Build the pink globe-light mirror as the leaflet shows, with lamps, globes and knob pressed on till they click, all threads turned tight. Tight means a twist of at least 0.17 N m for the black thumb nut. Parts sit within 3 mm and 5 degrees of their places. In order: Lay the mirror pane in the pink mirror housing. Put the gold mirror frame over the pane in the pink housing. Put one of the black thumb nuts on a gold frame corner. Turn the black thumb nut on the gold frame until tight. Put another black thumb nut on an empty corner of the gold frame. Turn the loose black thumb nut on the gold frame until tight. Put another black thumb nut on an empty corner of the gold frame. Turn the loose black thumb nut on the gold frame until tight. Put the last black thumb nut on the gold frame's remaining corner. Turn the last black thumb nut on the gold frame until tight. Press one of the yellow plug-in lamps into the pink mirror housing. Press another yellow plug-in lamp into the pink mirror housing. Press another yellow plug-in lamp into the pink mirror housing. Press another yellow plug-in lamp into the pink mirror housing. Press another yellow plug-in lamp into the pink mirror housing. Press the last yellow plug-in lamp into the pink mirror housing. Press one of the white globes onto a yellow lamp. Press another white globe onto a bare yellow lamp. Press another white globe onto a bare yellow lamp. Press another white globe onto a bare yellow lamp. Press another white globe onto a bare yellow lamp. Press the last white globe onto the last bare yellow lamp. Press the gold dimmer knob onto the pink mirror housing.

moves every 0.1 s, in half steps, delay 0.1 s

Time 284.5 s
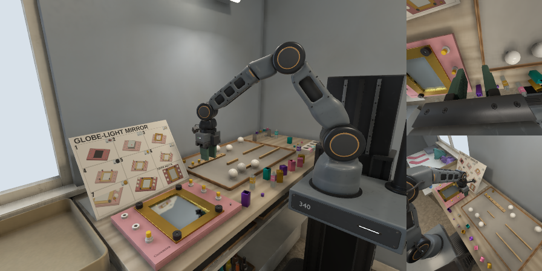C515 R504582468500600499572500569032e570489438

R478502612
R478506612
R479512608
R479524602
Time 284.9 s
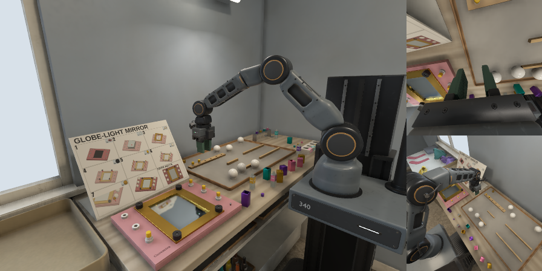C515 R499583494500600499572500569032e563501453

R480536594
R481546586
R485550576
R487546559
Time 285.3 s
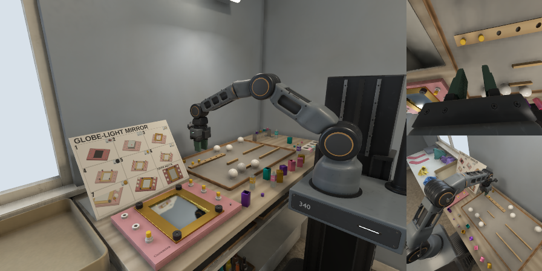C515 R496589511500600499572500569032e558512462

R492536541
R494518521
R499506508
hold
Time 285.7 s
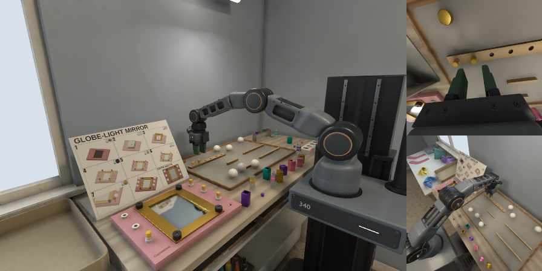C515 R494597521500600500572500569032e556524468

hold
R498500498
hold
hold
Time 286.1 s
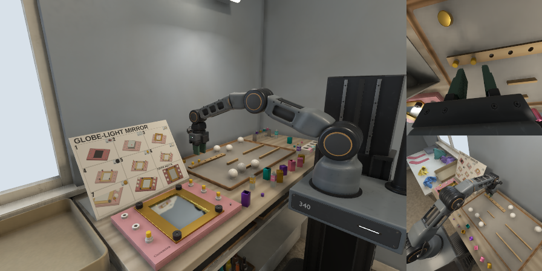C515 R494597521500600500572500569032e556524468

hold
R498520502
R494540505
R494548505
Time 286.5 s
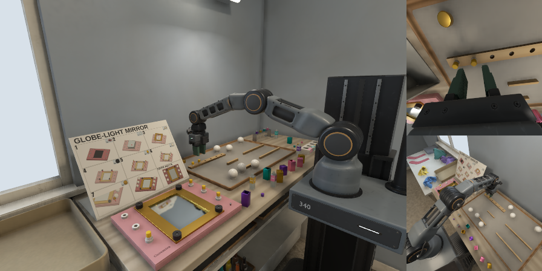C515 R493601521500600500572500569032e555527468

R496542502
R500534500
R500530500
R500518500
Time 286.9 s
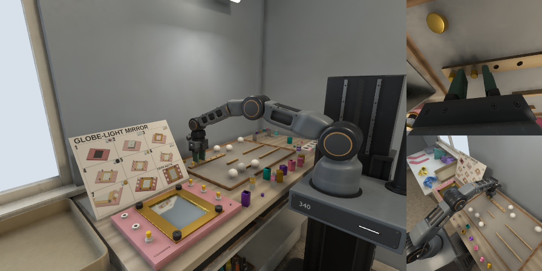C515 R493608521500600500572500569032e554531469

hold
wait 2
R500498500500500500468
hold
hold
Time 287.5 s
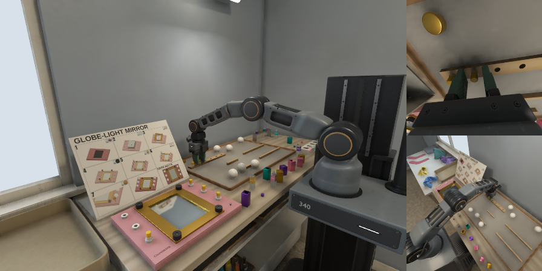C515 R493609522500600500572500569032e554532469

hold
hold
hold
hold
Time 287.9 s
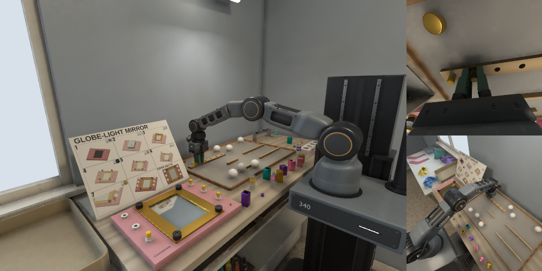C515 R493609522500600500572500569013e554532469

hold
R500488498
R500466498
R500438498
R500414498
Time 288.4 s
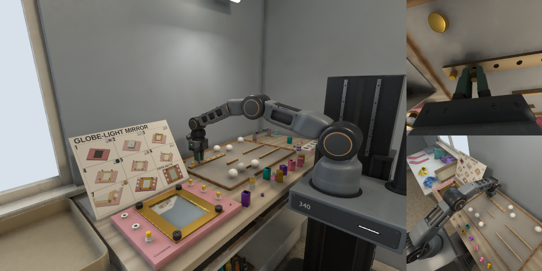C515 R493605521500600500572500569013e554530469

R499406486
R495408462
R490430435
R484460413
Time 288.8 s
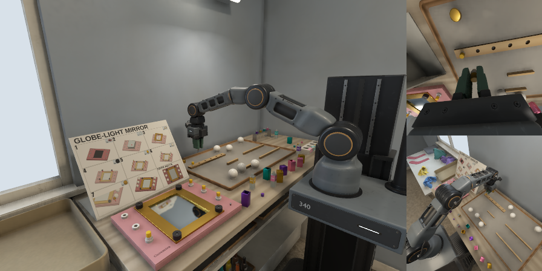C515 R492586516500600500572500569013e556520465

R483486401
R483496395
R485498397
R486500403
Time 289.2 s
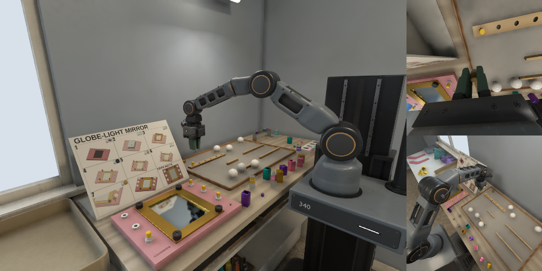C515 R488583493500600500572500569013e557506452

R487500417
R489500439
R493500462
hold
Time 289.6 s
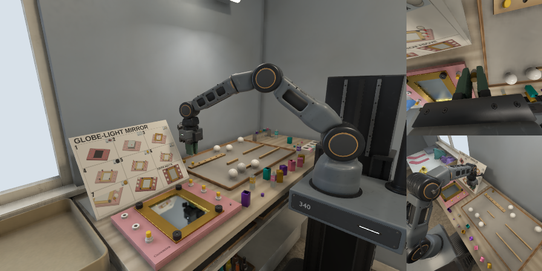C515 R486583480500600500572500569013e557502446

hold
R502500500
hold
hold
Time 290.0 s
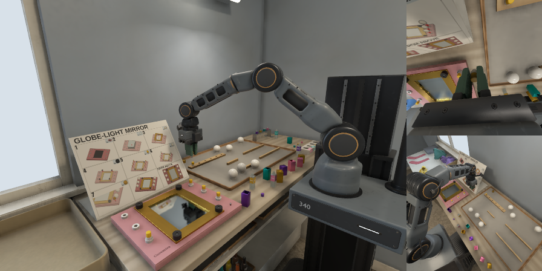C515 R486583479500600500572500569013e557502446

B504500500
B515500499
B530500499
B544500498
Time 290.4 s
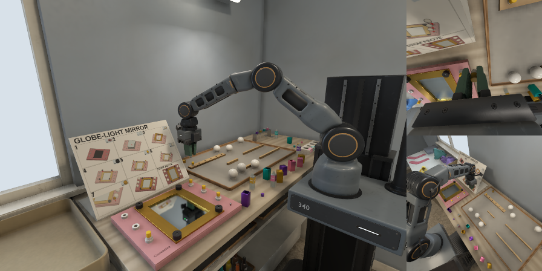C515 R483583477500600500572501569013e556502444

B554500498
B558500498
B557500498
B550500498
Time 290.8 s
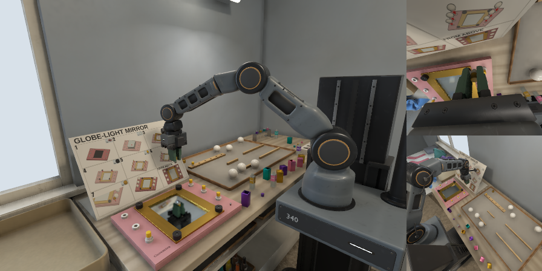C515 R465583460500600500573500569013e536502426

B539500498
B524500499
hold
hold
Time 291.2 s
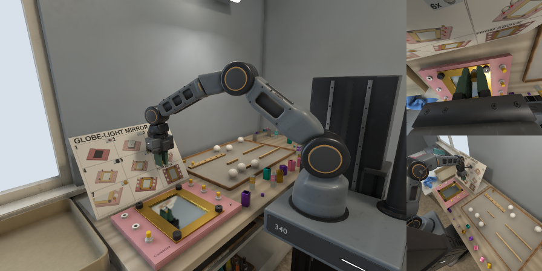C515 R457583452500600500573500568013e528502419

hold
hold
hold
hold
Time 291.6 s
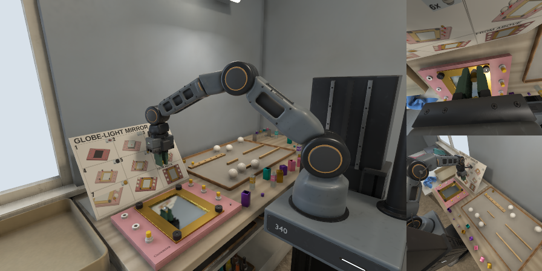C515 R457583453500600500573500568013e528502419

R496500476
R491500447
R487500419
R484500403
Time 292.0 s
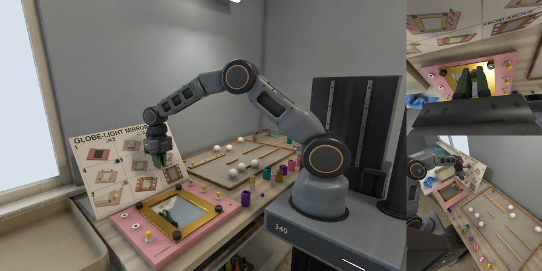C515 R456583443500600500573500569013e528500414

R483498393
R482500391
R483504393500498500500
R483510395
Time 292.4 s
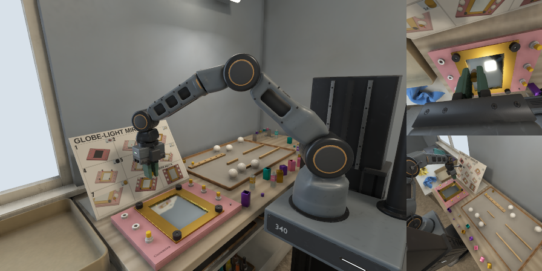C515 R452583424500600500573500569013e528499407

R483520399
R486528405
R487536415
R487540423
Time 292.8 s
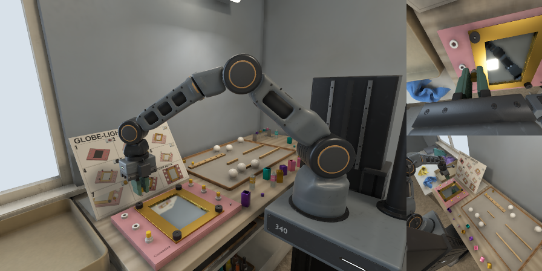C515 R449587403500600501572500569013e525500398

R491538439
R492528457
R496514478
hold
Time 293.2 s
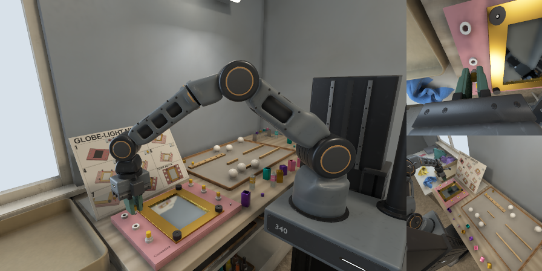C515 R447595392500600500572500569013e521504392

hold
R500500502
hold
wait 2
R500518500
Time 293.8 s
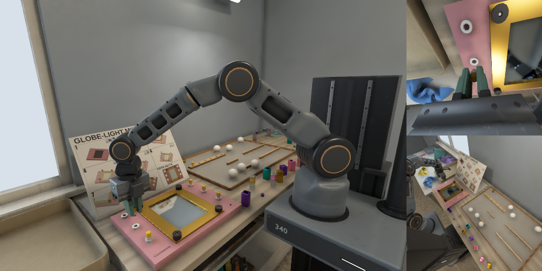C515 R447595392500600500572500569013e521504392

R500536500
R498540500
R498532502
R500522502
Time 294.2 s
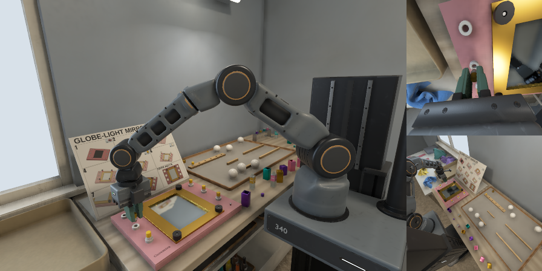C515 R447600392500600500572500569013e519507392

R500518500
R500516500
R500520500
R500526500
